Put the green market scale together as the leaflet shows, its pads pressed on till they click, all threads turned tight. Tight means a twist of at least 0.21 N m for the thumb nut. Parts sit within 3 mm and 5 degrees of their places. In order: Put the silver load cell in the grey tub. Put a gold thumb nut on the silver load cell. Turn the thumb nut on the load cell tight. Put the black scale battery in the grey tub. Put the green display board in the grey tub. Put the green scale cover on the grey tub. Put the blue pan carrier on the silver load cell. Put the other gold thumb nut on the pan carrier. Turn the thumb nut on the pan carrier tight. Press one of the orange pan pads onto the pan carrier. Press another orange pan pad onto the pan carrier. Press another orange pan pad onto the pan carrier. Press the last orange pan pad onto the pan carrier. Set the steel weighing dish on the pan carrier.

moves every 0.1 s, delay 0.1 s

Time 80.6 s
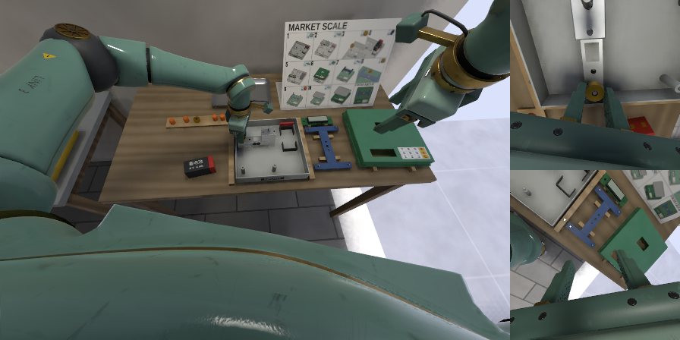C563 R564564313505594534549468581062e624526260 L485626343499600497479497402026e425541319

hold
hold
hold
L500500500500501500514
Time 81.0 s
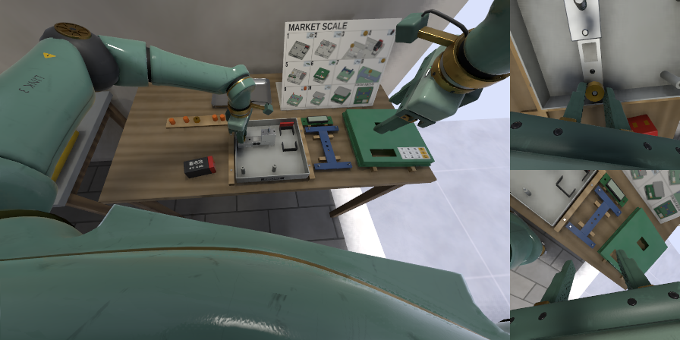C563 R564564313505594534549468581062e624526260 L485626343498600497475497403027e425541319

hold
hold
L500501499
R500499499 L500499499
R500496500 L500494499
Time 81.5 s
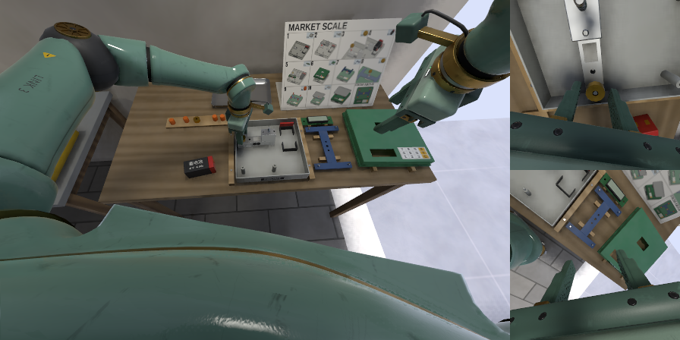C563 R564564313505594534549468581062e624526260 L485626344498600497474497403041e425540319

R500491501 L497487498500499499500
R500486502500500501500 L493482495500497497500
R500482503 L484481489500494493527
R501481504500500501500 L474484481499491490500
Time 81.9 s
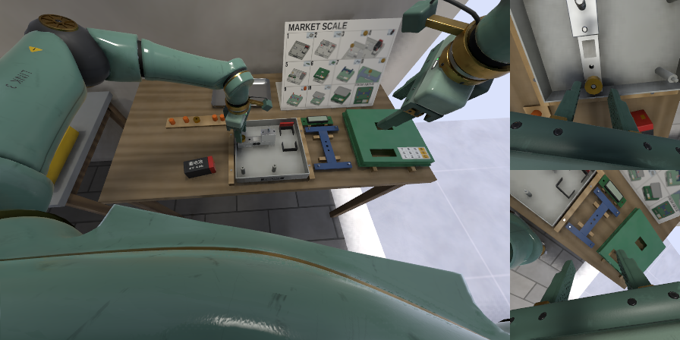C563 R564560313505594534549468581062e623525260 L484621343500600497476497403041e421537319

R501484504 L466489476499488488500
R501489503 L463493474499487487500
R500495502501500500500 L461496473499487487500
L461498474500487488500
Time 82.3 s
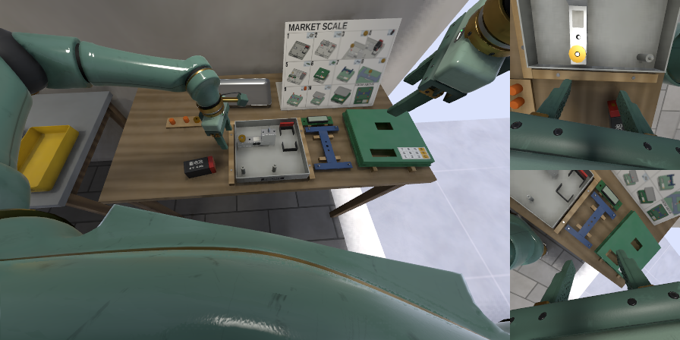C563 R565554315504594533550469581062e623521260 L471615334517599499491500400068e398537310

L460500474500487491500
R501501500500500500500 L458502473500487496500
L461504475500488499500
L468506479500490500500
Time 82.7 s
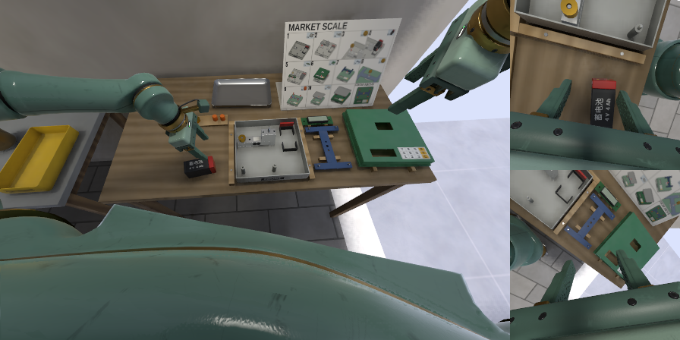C563 R565553316504594534550468581062e623521260 L456615325529596503508501400068e376538291

R500500499 L478509485499492500500
L488510492499495500500
L496508496
R500501500 L499504499500499501500
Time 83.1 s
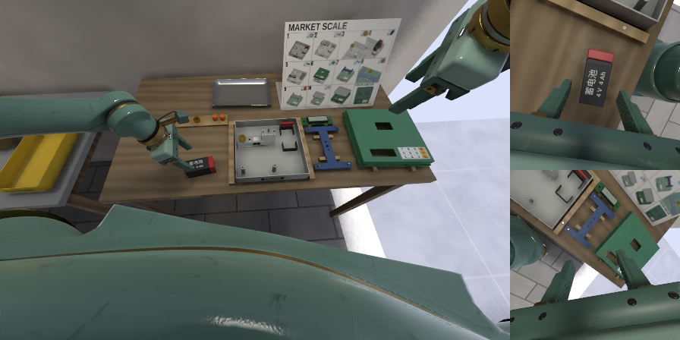C563 R565553316504594534550469581062e623521260 L444617317529595507522501403068e369538280

hold
hold
hold
L502505500
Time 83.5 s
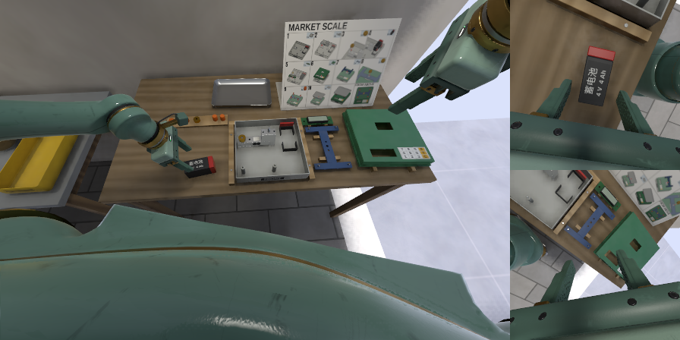C563 R565553316504594534550469581062e623521260 L443618316528596508524501403068e369538280

L503509500
L506517500499499499500
L507522501
L507522502
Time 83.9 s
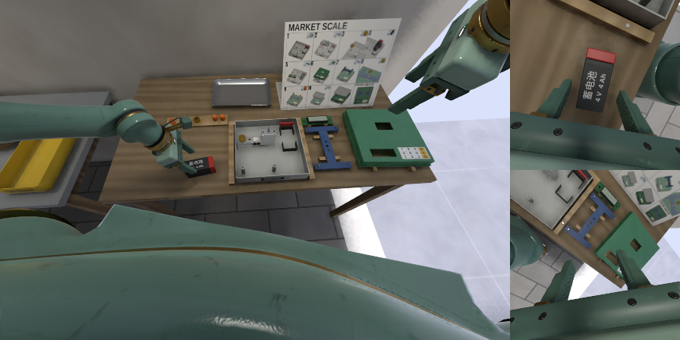C563 R565553316504594534550469581062e623521260 L445624317529596507524500403068e370540282

L506518501
L504513500
L502509500
L501505500
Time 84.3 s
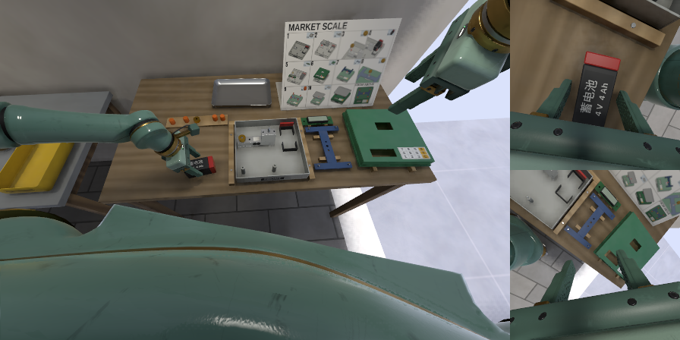C563 R565553316504594534550469581062e623521260 L447630317529596507525500403068e373544286

hold
hold
L500500500500500500460
L500501500500500500460
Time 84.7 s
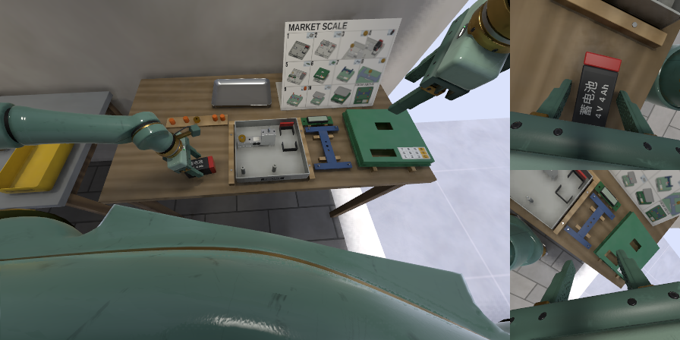C563 R565553316504594534550469581062e623521260 L448631317529596507525500403067e374544286

L500501500500500500460
L500501499500500500490
L500501499500500500490
L500501499500500500490
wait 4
L500497500
L500491500
L501480500500497500500
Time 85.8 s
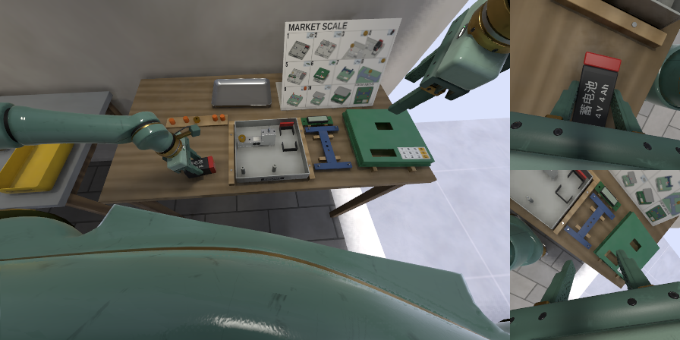C563 R565553316504594534550469581062e623521260 L447631317529596507525500403047e374544286

L502470500500494500500e494486495
L505459502501490500500
L509453503500486500500
L516452505500484500500
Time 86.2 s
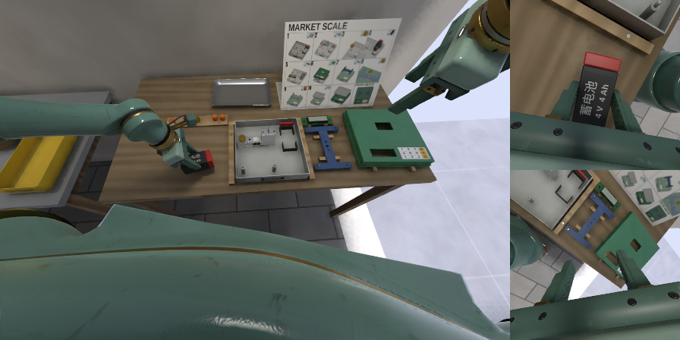C563 R565553316504594534550469581062e623521260 L448619318528596510533500405047e372539284

L524454509500483499500
L533460512500483499500
L540468514500483500500
L545478516501483500500e540491542
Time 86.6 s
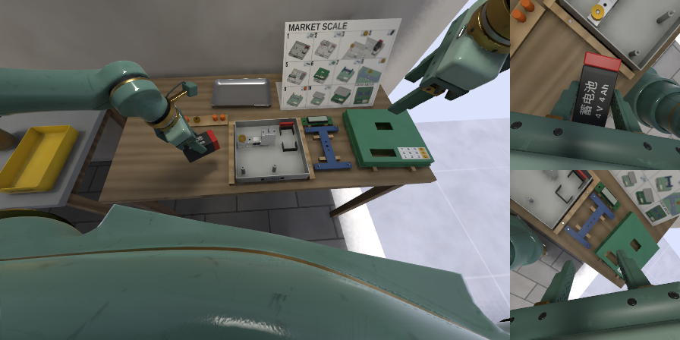C563 R565553316504594534550469581062e623521260 L458600321525596515555499416047e376535291

L548485518501483499500e545494540
L549492518501483499500e550497537
L549496517501483499500
L549498517501484500500
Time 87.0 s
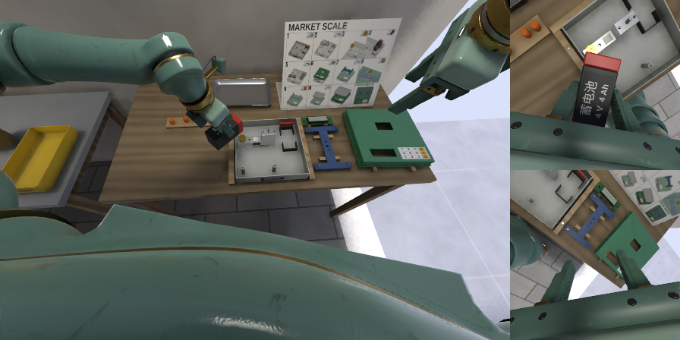C563 R565553316504594534550469581062e623521260 L477594328519596521574500433047e395533308

L549498518500484500500
L550500518500483499500
L549501518501483499500
L548505517501483499500
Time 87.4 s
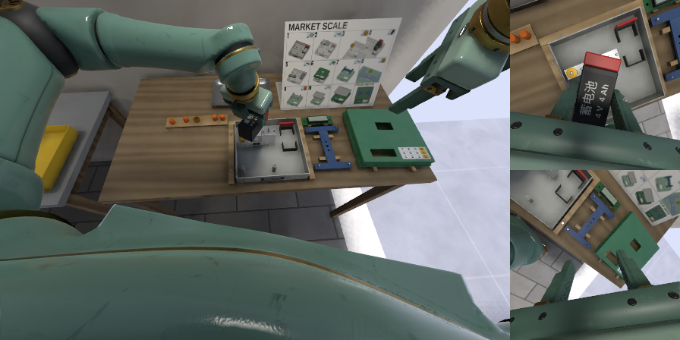C563 R565553315504594534550469581062e623521260 L498593336513596525588500453047e419533318

L547509517501484500500
L545517516501484500500
L541525515501483499500
L532534512501483499500
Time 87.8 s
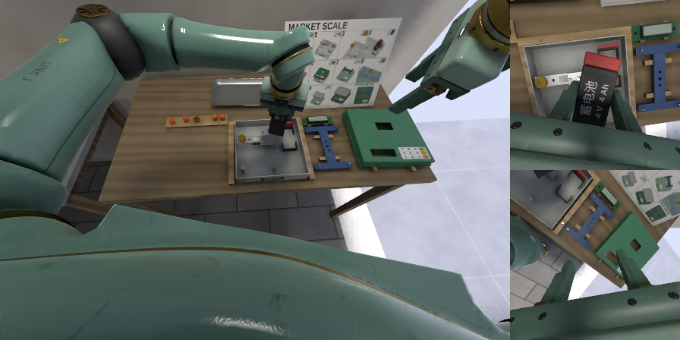C563 R565553315504594534550469581062e623521260 L518598343506596527597500477047e443537320

L522539509501485500500
L512538506501487500500
L505532503501490499500
L500523501501493499500e509509495
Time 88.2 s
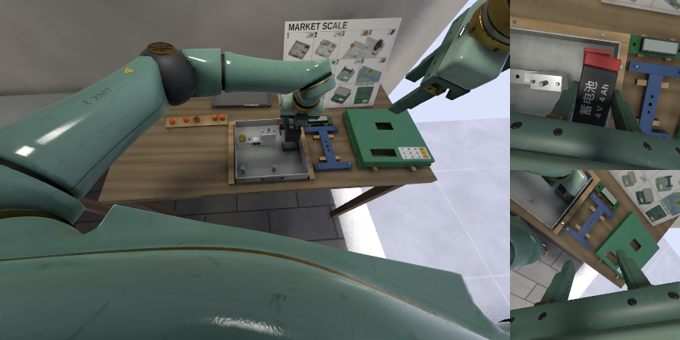C563 R565553315504594534550469581062e622521260 L529611347500596528600501497047e460547315

L498514500501496500500e506501498
L498506500
hold
L499499500500500500500
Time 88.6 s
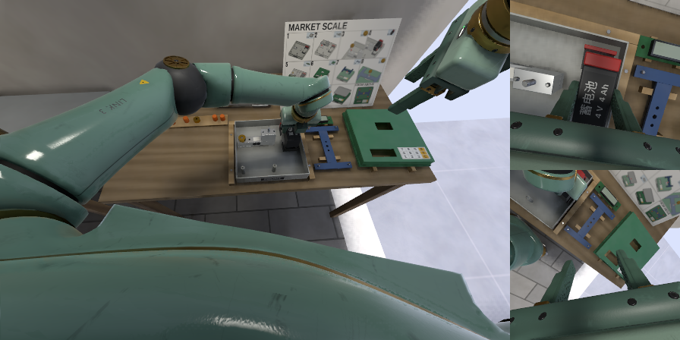C563 R565553316504594534550469581062e623521260 L530620348498596529600500507047e462549314

hold
L500499499
L500501500
L499502502
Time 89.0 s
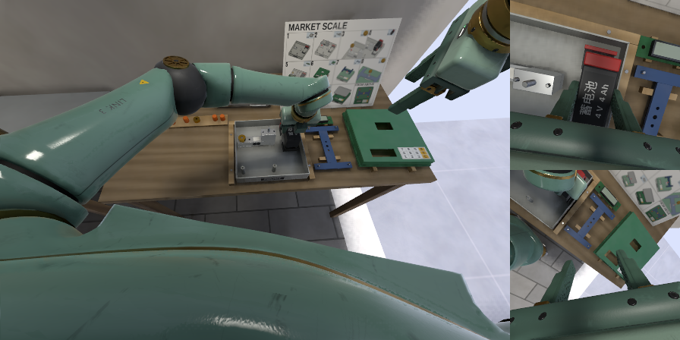C563 R565553316504594534550469581062e623521260 L529620348498596529600500507047e462549314

L498502502499499499500
L498502502
L499502502
L499502502
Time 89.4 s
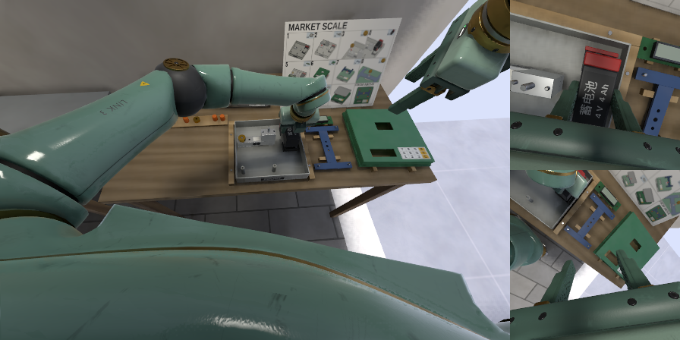C563 R565553316504594534550469581062e623521260 L529622349498596528600499508047e462550314

L500502501
L499503500
L500503499
L500503499
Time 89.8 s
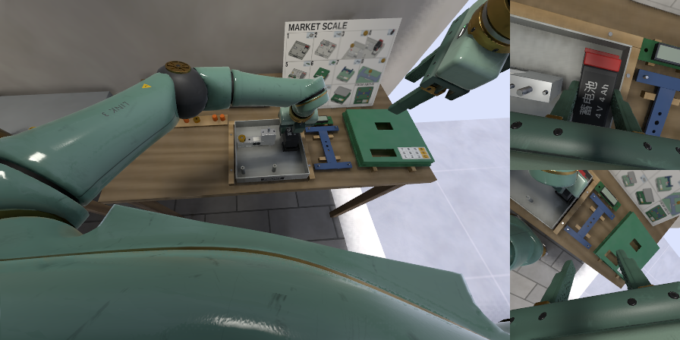C563 R565553316504594534550469581062e623521260 L529623349499596528600499508047e462551313

L500503499
L499503499
L500504499
L500505499
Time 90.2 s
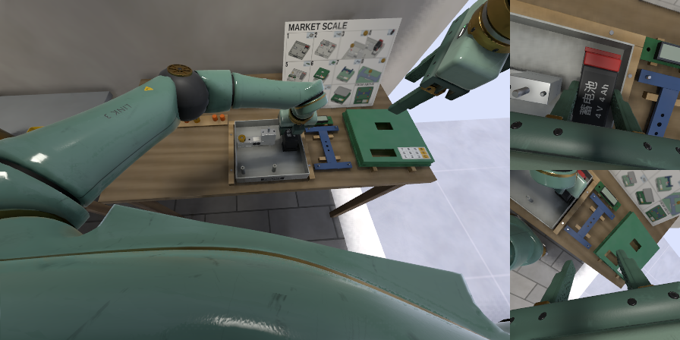C563 R565553316504594534550469581062e623521260 L529625349498596528600499508047e463552313

L500505499
L499504500
L499503500
L500503499
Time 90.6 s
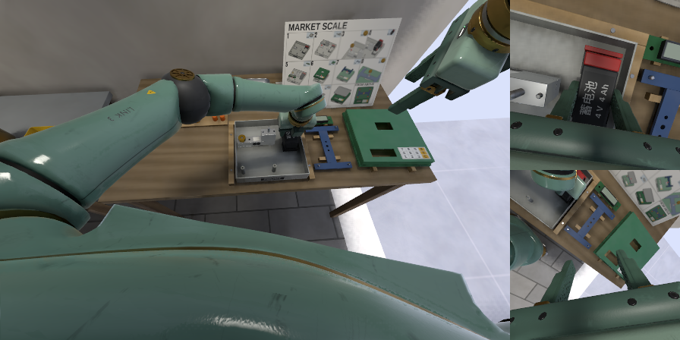C563 R565553316504594534550469581062e623521260 L529628349498596528600499508047e463554312

L500503499
L500504499
L500505499499500499500
L500499499500500499500
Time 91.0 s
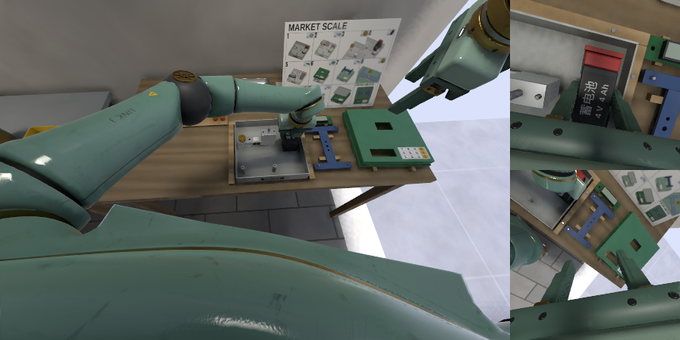C563 R565553316504594534550469581062e623521261 L529628350498596528600500508047e464554312

hold
hold
hold
hold
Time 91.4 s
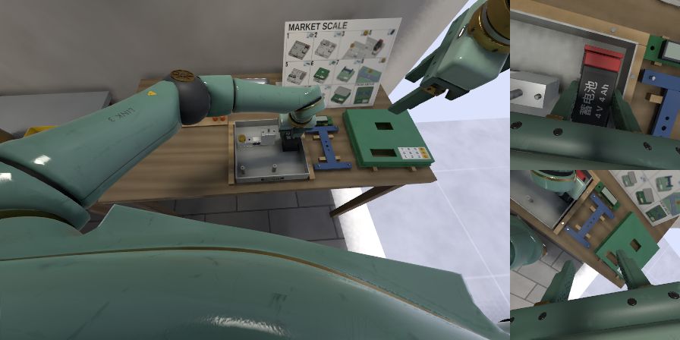C563 R565553316504594534550469581062e623521260 L529628349499596528600499508047e463554312

hold
L500501500499500500510
L500501500499500500507
hold
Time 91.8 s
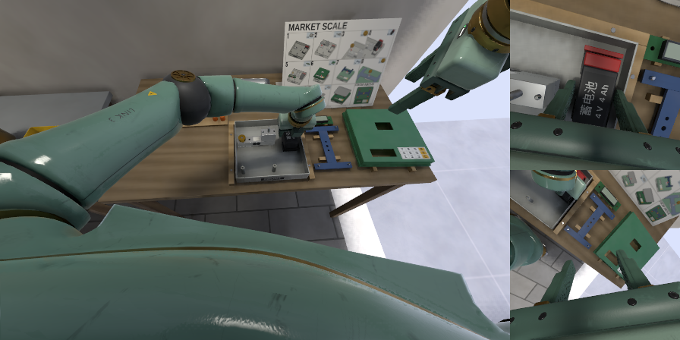C563 R565553316504594534550469581062e623521260 L529628350499596528600499508056e463554312

hold
L499499499
L499495498
R500502501500501500500 L499488496
R499505503500502501500 L499479493
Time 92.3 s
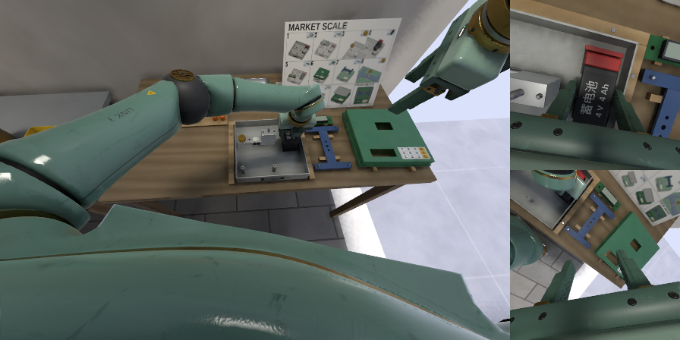C563 R565553316504594534550469581062e623521260 L529627349499596527600499508054e463554313

R499511508499504502500 L496471492500500499500
R499519514499507503500 L489464492
R498528520499510504534 L478462494501500498500
R497535526499513505500 L468464497501501498500
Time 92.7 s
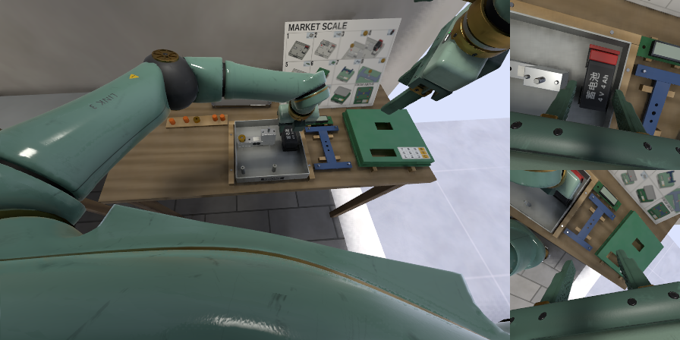C563 R565558319503594533555471578062e622524263 L527615346500596528600498508054e457546316

R497540530499515506500 L460469500500501498500
R497543532499516507500 L455475503500500499500
R497543533500517507500 L453480506500500499500
R497543534501517507500 L451484507500501499500
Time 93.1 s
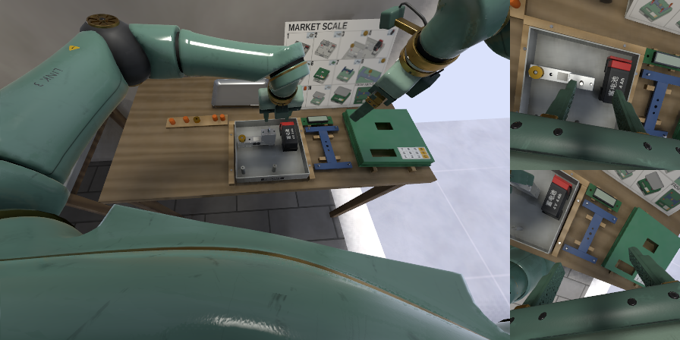C563 R564574332502595530573478565096e618534269 L511602346503595530600494507054e438538320

R497543534501516507500 L450486508501501498500
R498543533502516507500 L449488508
R498543533502516507500 L449490508500500499500
R498543534503516507500 L451492508500500498500
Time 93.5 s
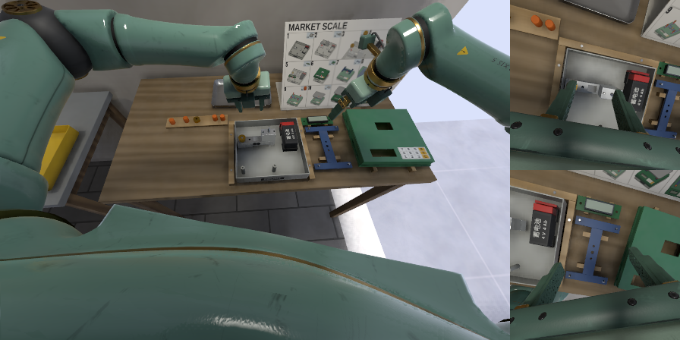C563 R562592346499595530588487546096e611545275 L491595350506595531600492505054e417534318

R497543533503516506500 L455495508501501498500
R497543532504516506500 L462499507
R498540528504514506500 L473503505
R499535523504512505500e480516507 L485506502500500500500
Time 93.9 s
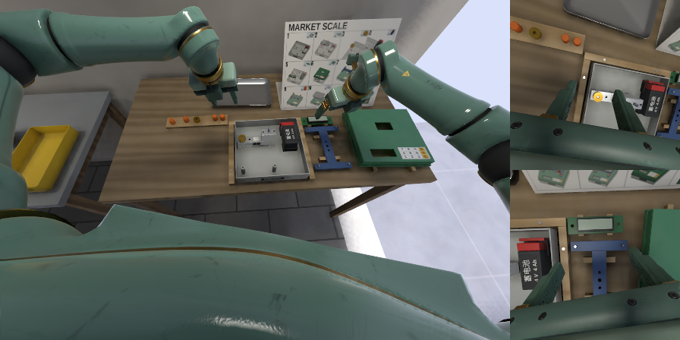C563 R561610360497594533597495524096e601557280 L472593353509594532599489504054e399533311

R499526517504509503500 L494506500
R499517511503506502500 L498504499
R500510505
hold
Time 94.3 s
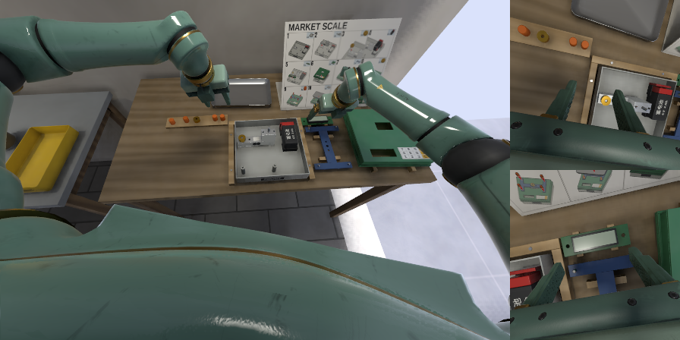C563 R561621367497593536599499511096e593562282 L468594354509594532599489504054e396534309

L500500500
hold
hold
R500504502500501500500
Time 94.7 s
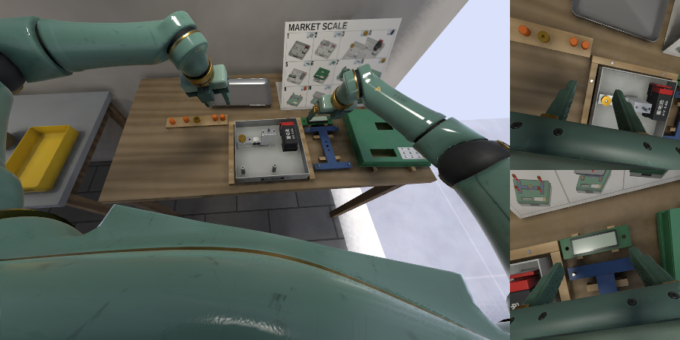C563 R561622368497593537600500509096e593563282 L468594354509594532599489504054e396534309

R500508504
R499514506
R499519508501501500500
R499519507
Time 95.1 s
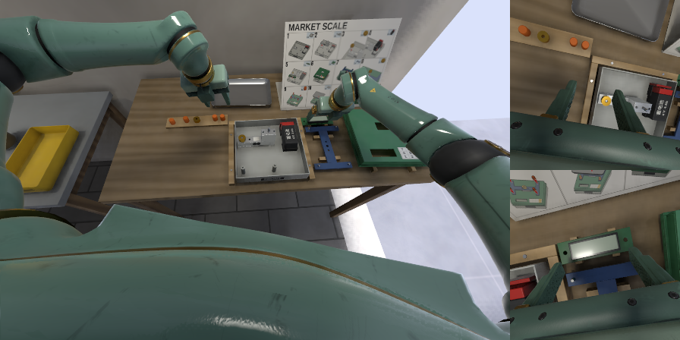C563 R561627371497593537600500508096e590564283 L468594354509594532599489504054e396534309

R500516506
R500511504
R500508502
R500504501
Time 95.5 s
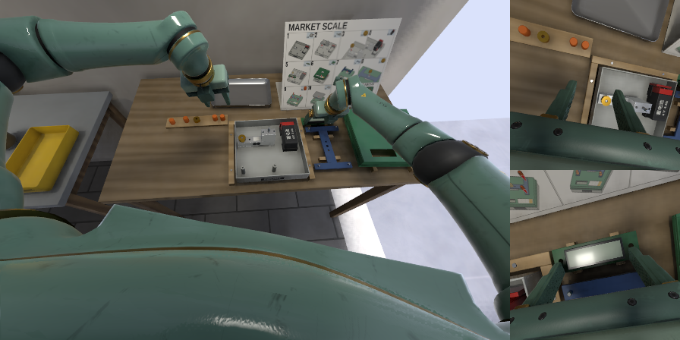C563 R560633373497593538600500508096e584567285 L468594354509594532599489504054e396534309

hold
hold
R500501500500500500460
R500501500500500500460
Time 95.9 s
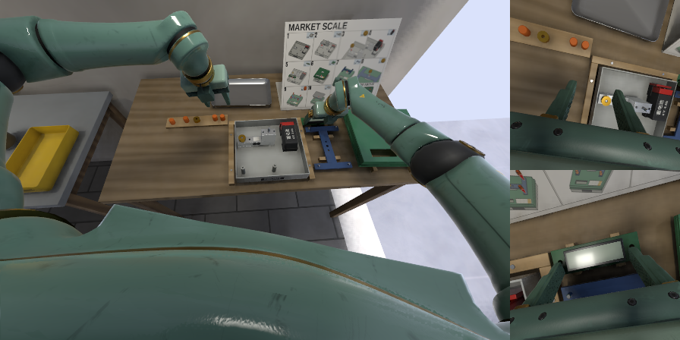C563 R560633373497593538600500508094e584567285 L468594354509594532599489504054e396534309

R500500500500500500460
R500500499500500500490
R500500499500500500490
R500501499500500500490
hold
